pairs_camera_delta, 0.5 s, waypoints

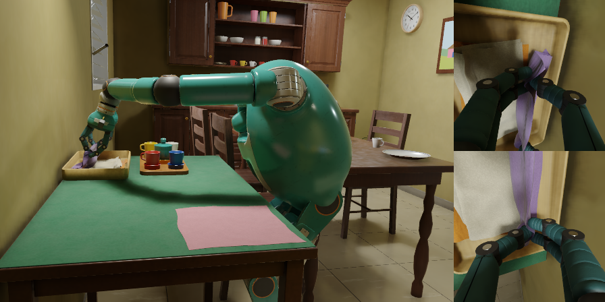R -510 -29 1455, -37 93 9, -90 -33 -29, 0, tips 0 -4 145, 12 6 146, -12 9 146. L -471 6 1288, -36 93 8, -90 -33 -28, 0, tips 0 8 145, 12 -4 146, -12 -5 146. Base. Camera 1105, 4 -98 -17

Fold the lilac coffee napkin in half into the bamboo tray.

R: position x=+26 y=+22 z=+11 rotation rx=+0.7 ry=+0.8 rz=-4.5 thumb thumb_x=+0 thumb_y=+22 thumb_z=-14 index index_x=+0 index_y=-18 index_z=-9 middle middle_x=+0 middle_y=-16 middle_z=-7 | L: position x=+26 y=+22 z=+10 rotation rx=+1.0 ry=+0.9 rz=-4.5 thumb thumb_x=+0 thumb_y=-24 thumb_z=-14 index index_x=+0 index_y=+19 index_z=-10 middle middle_x=+0 middle_y=+18 middle_z=-10 | base forward=+0 left=+0 turn_left=+0.0
